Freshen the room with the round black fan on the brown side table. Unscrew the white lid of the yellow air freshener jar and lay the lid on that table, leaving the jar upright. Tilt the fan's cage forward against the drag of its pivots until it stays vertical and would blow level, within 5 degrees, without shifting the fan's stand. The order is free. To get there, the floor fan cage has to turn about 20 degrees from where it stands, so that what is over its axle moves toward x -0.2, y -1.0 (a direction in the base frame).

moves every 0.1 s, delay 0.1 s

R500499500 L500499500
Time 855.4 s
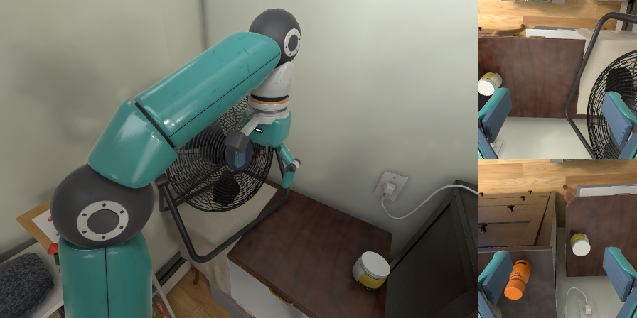C534 R593561272500600500419500559096e569539214 L513561330500600500419500559095e465539290

L499501504502498501500
L497505511505496503500
L495510518508494504500
L494513523511492505500
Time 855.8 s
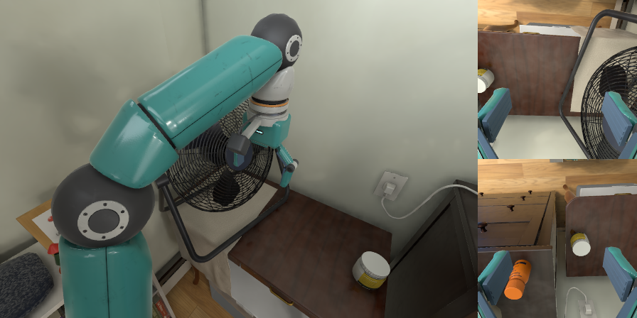C534 R593562272500600500419500559096e569539214 L512564335496600507416493554095e465539290

L494514526512490506500
L494515527512490506500
L494515527513490506500
L493514527513490506500
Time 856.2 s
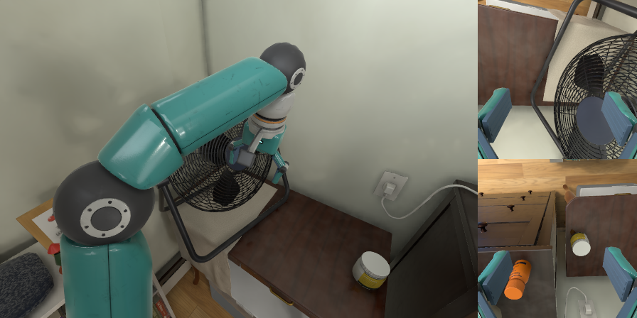C534 R593562272500600500419500559096e569539214 L509571347485596523411477538095e465539291

R499498499 L493514526512490507500
L494515526512490507500
L494514526512491506500
L494513524512492505500
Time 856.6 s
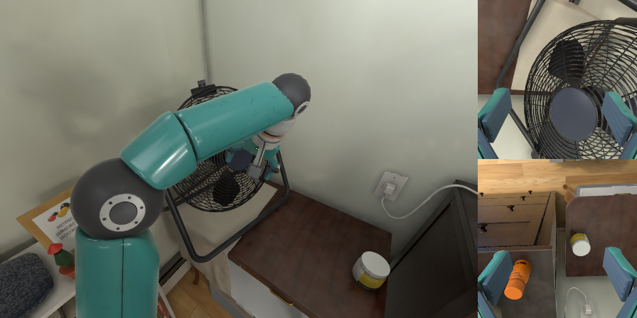C534 R592561272500600500419500559096e569539214 L507578358471589536409463519095e467540294

L495510520510493505500
L496507514507494504500
L497504508505497502500
hold
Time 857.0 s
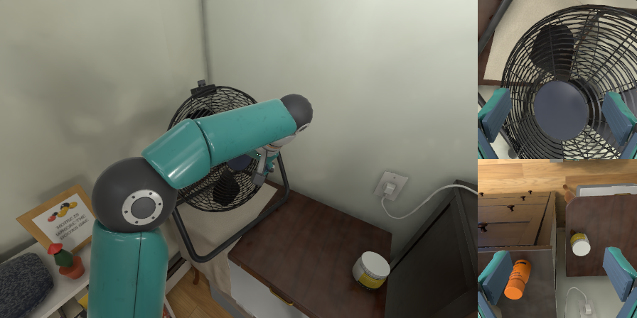C534 R592561272500600500419500559096e569539214 L505582365463582544410456507095e469542296

hold
hold
hold
hold
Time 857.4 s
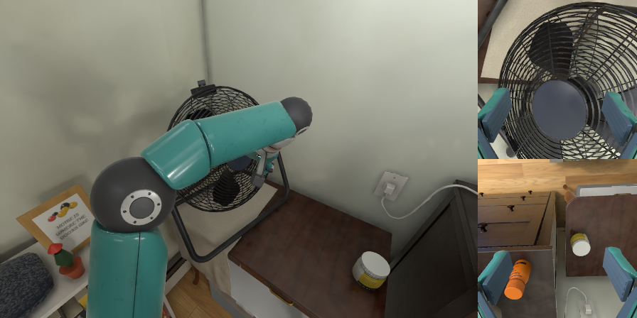C534 R593561272500600500419500559096e569539214 L505582365463582544410456507095e469542296

hold
L500497499500499500500
hold
hold
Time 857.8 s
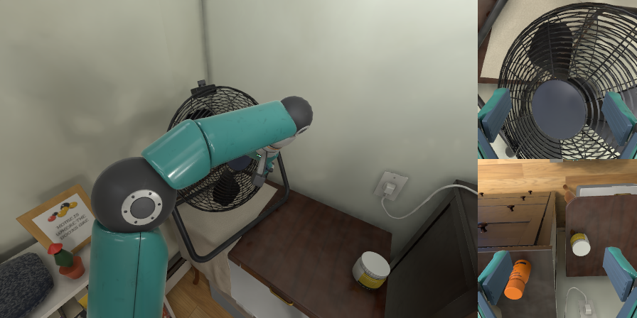C534 R593561272500600500419500559096e569539214 L505582365463582544410456506095e470542296

L500501500500500500460
L502512503500500500460
L506526506500500500460
L509538509500500500460
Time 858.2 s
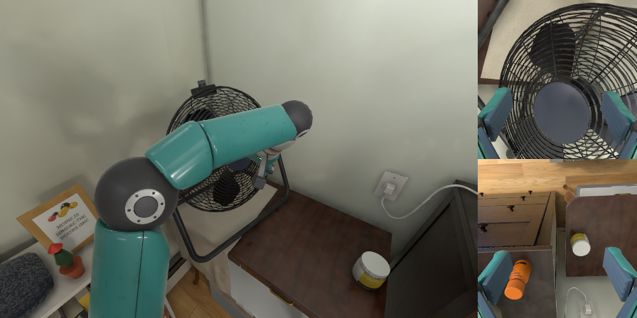C534 R593561272500600500419500559096e569539214 L507588367463582544410456506084e471543298

L511545511500500500460
L512548512500500500460
L512548512500501500460
L512548512500501500460
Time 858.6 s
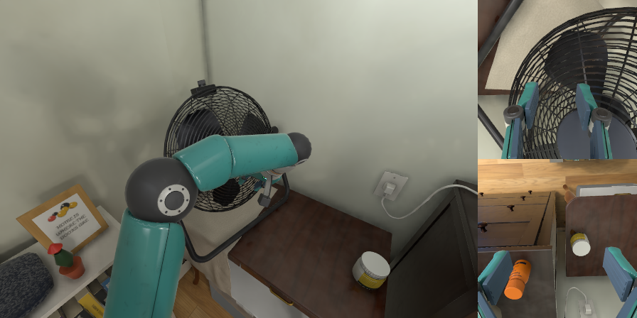C534 R592561272500600500419500559096e569539214 L512609372463582544411456507027e476547304

L511548512500500499472
L508545513
L504539515
L496524517
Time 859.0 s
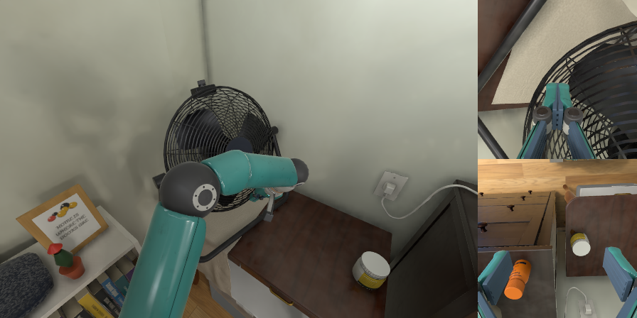C534 R592561272500600500419500559096e569539214 L515629378463582543410456506000e483555312

L488510518
L486505516502500501500
L489506513504501503500
L490508512505501504500
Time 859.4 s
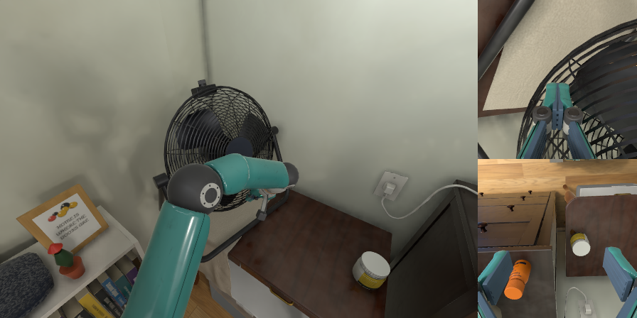C534 R592561272500600500419500559096e569539215 L511633385462580546411454506000e482558316

L488509514506500505500
L487509515506500505500
L488507514506500505500
L488506514506500505500
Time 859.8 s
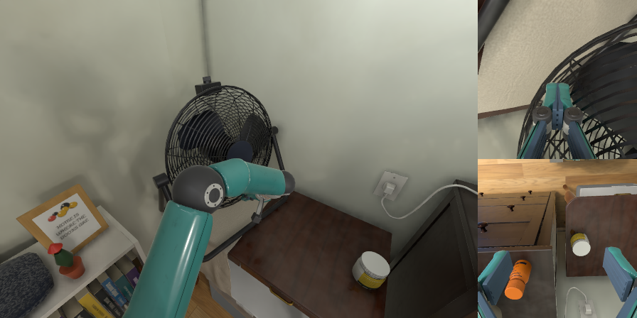C534 R592561272500600500419500559096e569539215 L507637389456573552415448502000e483561318

L487506515506500505500
L487506515506500504500
L489504513505500504500
L493501508
